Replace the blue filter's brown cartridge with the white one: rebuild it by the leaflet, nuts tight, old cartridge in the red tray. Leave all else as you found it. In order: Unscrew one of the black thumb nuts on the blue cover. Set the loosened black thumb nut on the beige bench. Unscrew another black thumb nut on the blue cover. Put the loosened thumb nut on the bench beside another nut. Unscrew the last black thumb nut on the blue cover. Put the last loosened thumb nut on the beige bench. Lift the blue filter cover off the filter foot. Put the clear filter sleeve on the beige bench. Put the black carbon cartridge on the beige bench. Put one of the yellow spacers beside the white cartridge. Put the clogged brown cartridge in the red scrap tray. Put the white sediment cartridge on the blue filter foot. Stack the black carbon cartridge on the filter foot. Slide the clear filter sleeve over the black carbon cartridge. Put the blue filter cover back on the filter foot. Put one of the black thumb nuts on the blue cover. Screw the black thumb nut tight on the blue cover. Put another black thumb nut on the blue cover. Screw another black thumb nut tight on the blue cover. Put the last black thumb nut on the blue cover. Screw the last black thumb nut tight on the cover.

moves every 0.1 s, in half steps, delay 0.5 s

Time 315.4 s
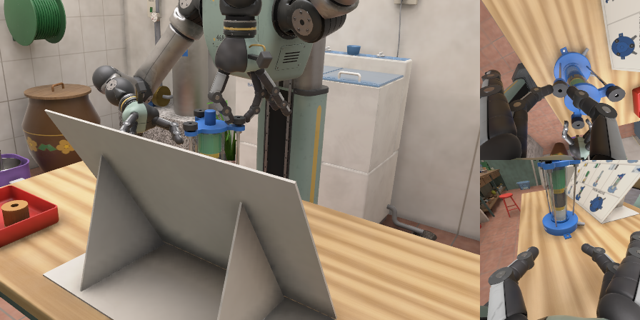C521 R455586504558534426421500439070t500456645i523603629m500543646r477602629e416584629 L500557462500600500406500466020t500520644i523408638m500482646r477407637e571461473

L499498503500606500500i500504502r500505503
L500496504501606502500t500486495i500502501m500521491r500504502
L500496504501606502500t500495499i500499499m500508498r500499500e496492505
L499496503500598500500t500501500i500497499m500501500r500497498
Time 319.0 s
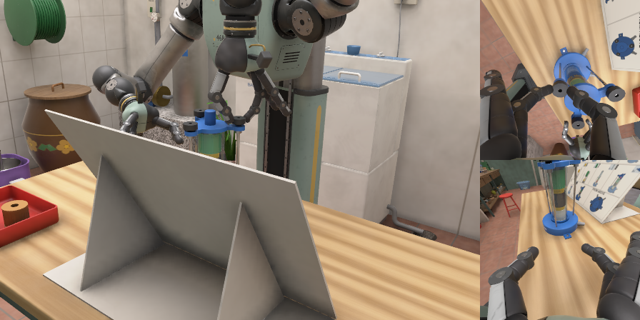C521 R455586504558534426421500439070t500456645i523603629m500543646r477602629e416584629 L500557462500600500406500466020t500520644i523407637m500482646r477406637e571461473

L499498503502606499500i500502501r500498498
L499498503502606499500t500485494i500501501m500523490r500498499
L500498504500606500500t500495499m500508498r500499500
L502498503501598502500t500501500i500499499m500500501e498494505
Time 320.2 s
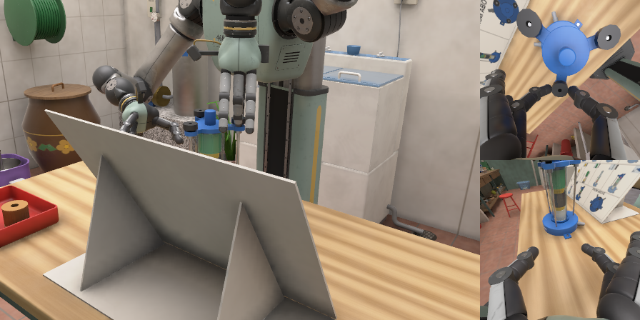C521 R455586504558534426421500439070t500456645i523603629m500543646r477602629e416584629 L500557462500600500504500600025t500522644i523412640m500479646r477413641e568455478

L499498503498394501500i500492494r500489492
L501498502500394500500i500492493r500491493
L502498503500394500500t500501500i500494495r500494496e501516486
L501498502500394500500i500497497m500499500r500491492
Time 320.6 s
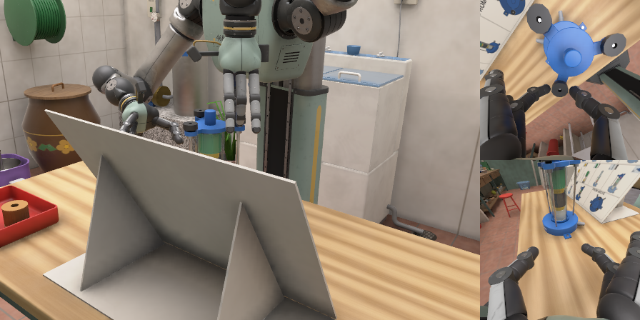C521 R455586504558534426421500439070t500456645i523603629m500543646r477602629e416584629 L500557462500600500482500598030t500525644i523409639m500477646r477414642e568455478

L501500502500394500500i500497498
L499498503499394498500
L499498503497394499500i500496496
L499498503498396501500
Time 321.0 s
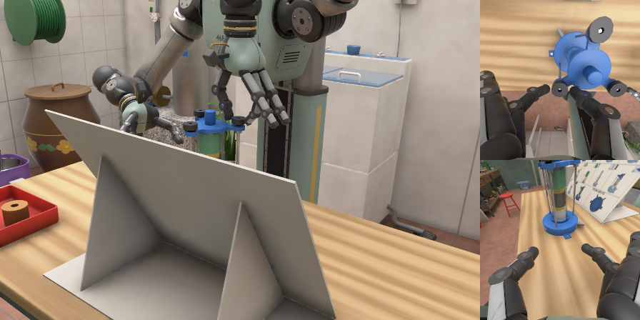C521 R455586504558534426421500439070t500456645i523603629m500543646r477602629e416584629 L500557462500600500418500557031t500525644i523401632m500476646r477407637e570457476

L502498503500394500500i500498498e503516489
L502498503500394500500
L501500502500396500500m500501500
L499498503498394501500t500496500m500504500
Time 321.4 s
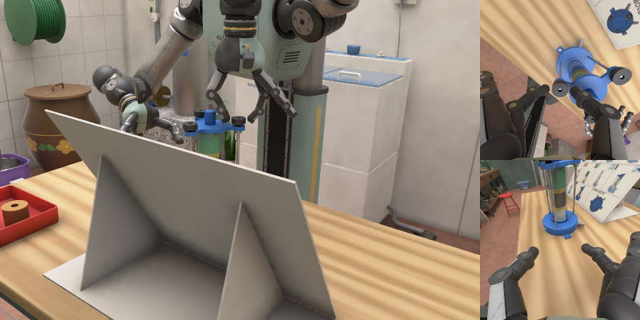C521 R455586504558534426421500439070t500456645i523603629m500543646r477602629e416584629 L500557462500600500402500481032t500526644i523400631m500475646r477399630e570460474

L501498502499400498500
L501498502500438500500m500504500
L499498503500486500500t500496500m500504500
L500498504500542500500m500504500
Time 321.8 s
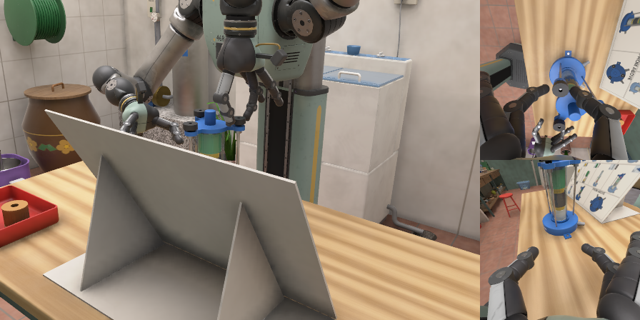C521 R455586504558534426421500439070t500456645i523603629m500543646r477602629e416584629 L500557462500600500444500417032t500526644i523397629m500475646r477398629e571463472

L502498503500584500500i500501501m500505498e496496500
L502498503500602500500t500489496i500505504m500517493r500503503
L501498502500606500500t500482492i500506505m500527487r500505504
L501498502500606500500t500480491i500506505m500529486r500506505
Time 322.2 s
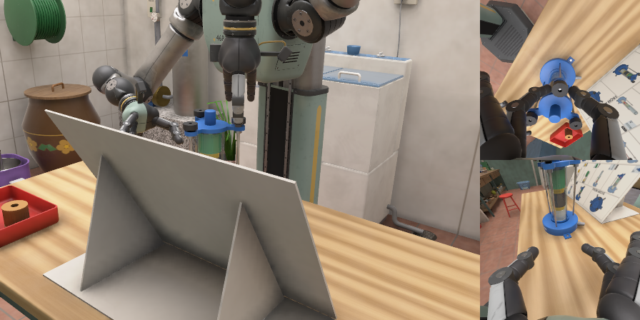C521 R455586504558534426421500439070t500456645i523603629m500543646r477602629e416584629 L500557462500600500498500400025t500523644i523397629m500479646r477398629e571464471

L499498503500606500500t500480492i500506505r500506505
L499496503500606500500i500506505r500506505
L499496503500606500500i500507505r500507505e496492505
L501496502500606500500i500507504m500529486r500507504
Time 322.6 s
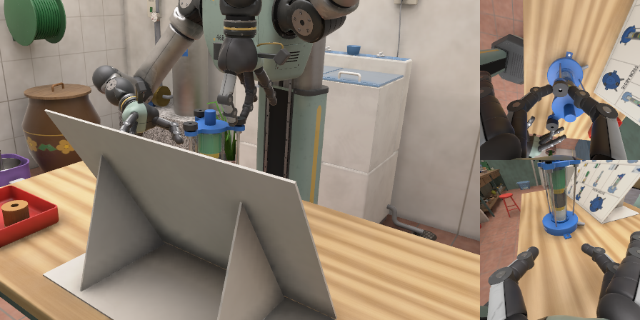C521 R455586504558534426421500439070t500456645i523603629m500543646r477602629e416584629 L500557462500600500441500419022t500521644i523400631m500482646r477399630e571463471

L502496503500604500500i500507504r500507504
L500496504500606500500i500507504r500507504
L499496503500606500500i500507504r500507504
L499498503500606500500i500507504r500507504
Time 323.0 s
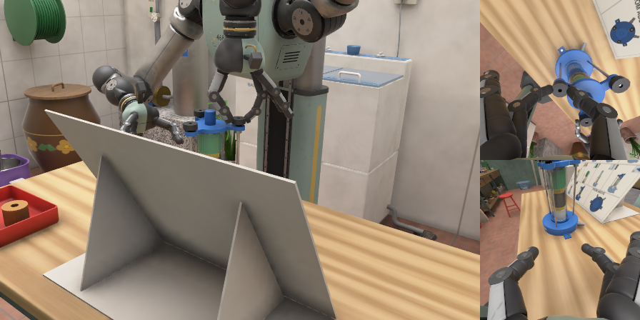C521 R455586504558534426421500439070t500456645i523603629m500543646r477602629e416584629 L500557462500600500401500486020t500520644i523406637m500482645r477406636e570460473

L500496504500606500500t500486495i500503502m500522491r500504502
L500496504502606499500t500495499i500498499m500508498r500499499e497492506
L501496502502598499500t500501500i500496498m500501500r500496498
L501498502500562500500m500500499
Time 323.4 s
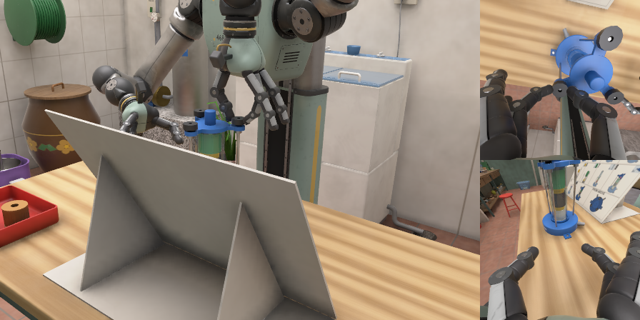C521 R455586504558534426421500439070t500456645i523603629m500543646r477602629e416584629 L500557462500600499420501560020t500520644i523415642m500482645r477414641e570458475

L500498504500516500500t500501499m500500499
L502498503500460500500i500499499m500500499
L501498502500416500500t500502500m500499500
L501498502498398501500m500499500
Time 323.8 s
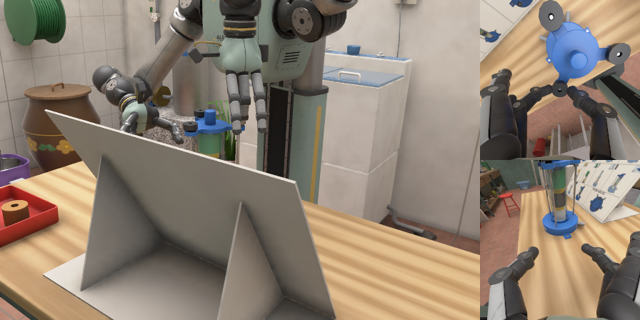C521 R455586504558534426421500439070t500456645i523603629m500543646r477602629e416584629 L500557462500600500486500599022t500521644i523418644m500481646r477418643e569456477

L501498502498394501500
L499498503498394501500
L499498503500392500500
L502500503500392500500t500501500i500492495m500499500r500492495
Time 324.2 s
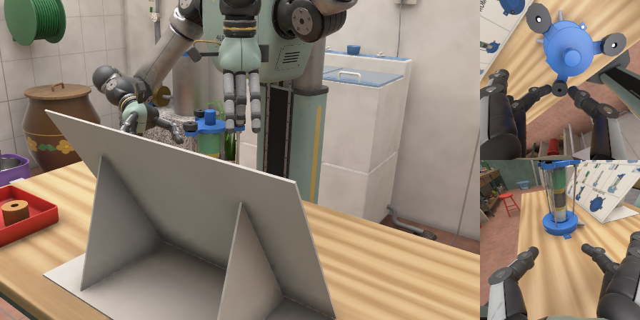C521 R455586504558534426421500439070t500456645i523603629m500543646r477602629e416584629 L500557462500600500483500598025t500522644i523416642m500479646r477415641e568455478

L502500503500394500500t500502501i500488492m500498501r500488492e501516486
L501498502498396501500i500486491r500487491
L499498503498396501500i500490493r500490493
L501498502500394500500t500501500i500493495m500499500r500494495
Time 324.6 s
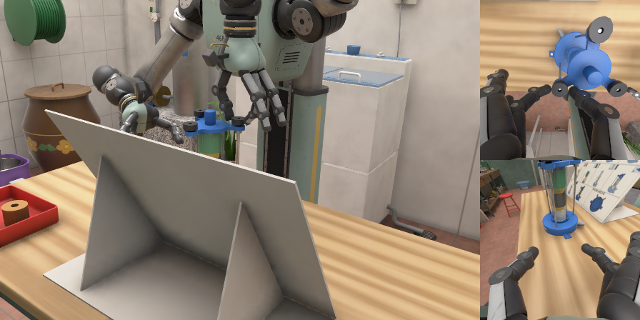C521 R455586504558534426421500439070t500456645i523603629m500543646r477602629e416584629 L500557462500600499418500557027t500523644i523415642m500478646r477415641e570458476

L501498502500394500500t500501500r500496497
L499498503500394500500i500498498
L499498503499396498500t500498500m500502500r500498498e496512489
L501498502499394498500t500495500m500505500
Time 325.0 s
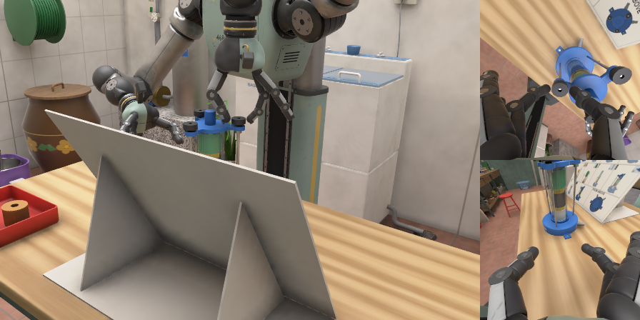C521 R455586504558534426421500439070t500456645i523603629m500543646r477602629e416584629 L500557462500600499402500481030t500525645i523403634m500477647r477403634e571460473

L501498502498400501500
L501498502498438501500t500495500m500505500
L502498503500486500500t500497499m500505498
L500498504502540499500t500490496i500501500m500517493r500504504
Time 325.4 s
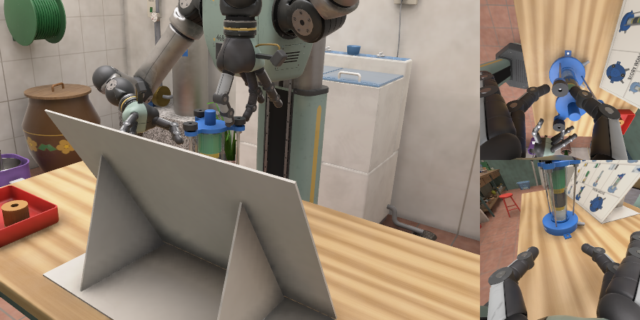C521 R455586504558534426421500439070t500456645i523603629m500543646r477602629e416584629 L500557462500600500444500417032t500526645i523399631m500476647r477398630e571462472

L499498503500584500500t500482492i500504503m500527487r500506505
L501498502500602500500t500480491i500506505m500529486r500506505
L502496503500606500500t500480492i500505504m500529486r500506505
L499496503500606500500i500504502r500506505e496492505
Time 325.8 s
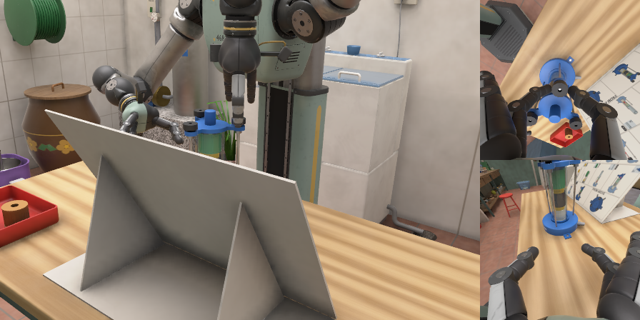C521 R455586504558534426421500439070t500456645i523603629m500543646r477602629e416584629 L500557462500600499497499400024t500522645i523400631m500480647r477397629e572465471

L499496503500606500500i500503502r500507505
L501496502500606500500r500507505
L500496504500606500500i500506503
L500496504500604500500i500505503r500505503
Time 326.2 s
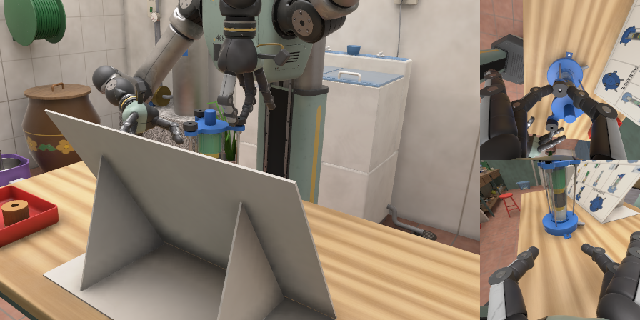C521 R455586504558534426421500439070t500456645i523603629m500543646r477602629e416584629 L500557462500600500441500419020t500520644i523407637m500482646r477403634e571463472

L501496502500606500500
L502496503500606500500i500505502e496492505
L500496504500606500500i500504502r500503501
L499496503502604499500
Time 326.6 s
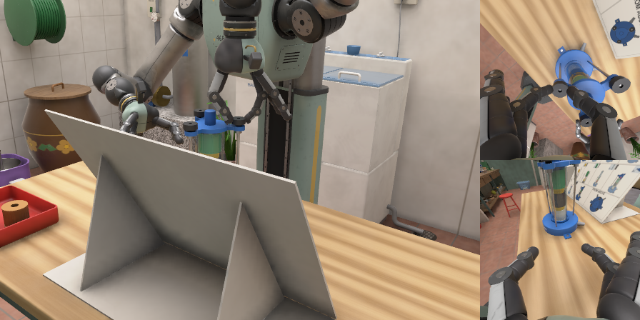C521 R455586504558534426421500439070t500456645i523603629m500543646r477602629e416584629 L500557462500600500401500486020t500520644i523410639m500482646r477410639e570461473

L500496504502606499500t500485495i500502501m500523491r500502501
L500496504500606500500t500495499i500501500m500508498r500499500
L502496503501598502500t500501500i500499499m500501500r500498499
L501496502501562502500i500498499m500500499
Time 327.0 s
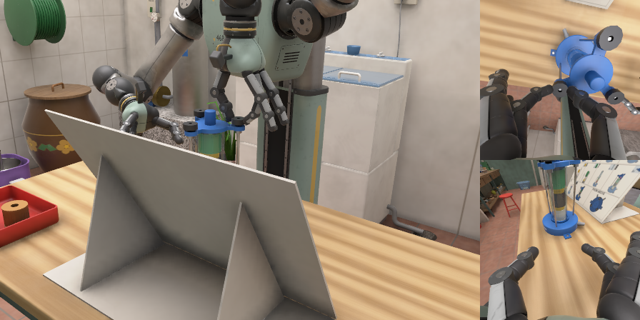C521 R455586504558534426421500439070t500456645i523603629m500543646r477602629e416584629 L500557462500600499420501560020t500520644i523417643m500482646r477414642e570458475

L501498502500522500500t500501499m500500499
Lt500501499m500500499
Lt500502500m500498500
L499498503500494500500t500502500
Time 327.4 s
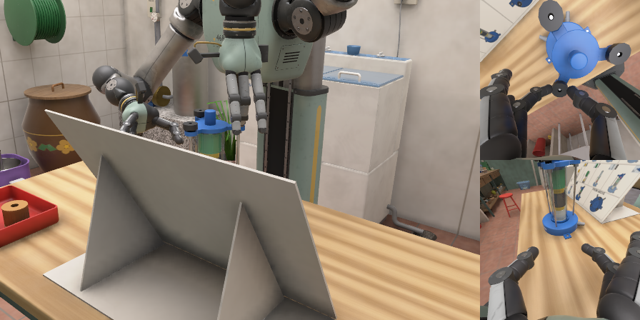C521 R455586504558534426421500439070t500456645i523603629m500543646r477602629e416584629 L500557462500600499486501599022t500520645i523419644m500481646r477416642e568455477

L501498502500456500500m500499500
L502498503500416500500i500495498m500499500r500496498e504516486
L502498503498398501500t500502500i500488493m500499500r500490493
L501498502498394501500i500487492m500498500r500487491
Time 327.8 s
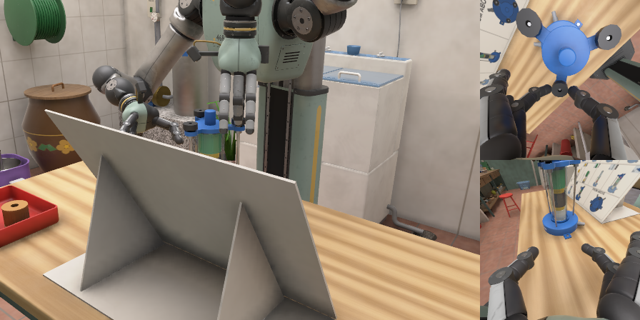C521 R455586504558534426421500439070t500456645i523603629m500543646r477602629e416584629 L500557462500600500504500600026t500523644i523417643m500479646r477415642e568454478

L501498502500394500500i500492494r500489492
L499498503500394500500t500501501i500494495r500492493
L499498503499394498500i500496496r500495496
L501498502500396500500i500495496
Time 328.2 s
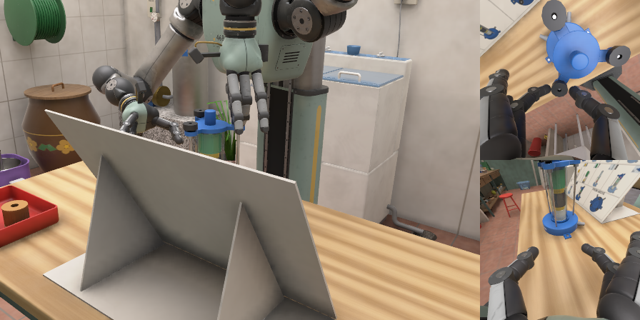C521 R455586504558534426421500439070t500456645i523603629m500543646r477602629e416584629 L500557462500600500463500593029t500524644i523414642m500477646r477412641e569456477

L501498502500394500500e502516487
L502498503498394501500
L502500503497394499500i500496497
L499498503500394500500i500496496
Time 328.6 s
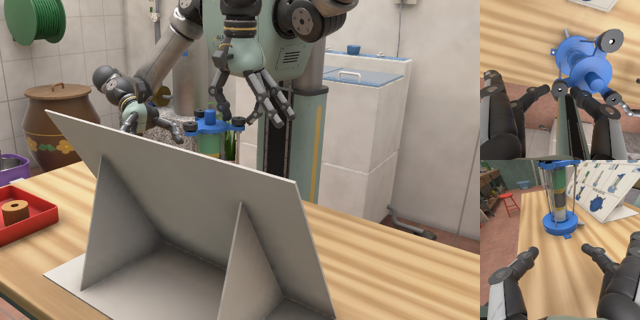C521 R455586504558534426421500439070t500456645i523603629m500543646r477602629e416584629 L500557462500600500408500539032t500526645i523406636m500476646r477400632e570458475

L499498503500394500500i500496496
L501498502500394500500
L501498502498394501500e499512489
L499498503498396501500t500498500m500501501
